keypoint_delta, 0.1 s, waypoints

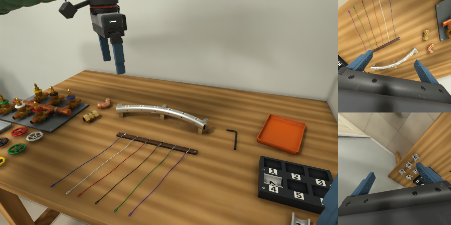R 172 186 61, 0 100 0, -50 0 87, 110. L -152 179 548, 0 100 0, -50 0 87, 110. Camera 433, -1 53 85, 100 2 0

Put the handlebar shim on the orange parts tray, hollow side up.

L500500500520500465480500535
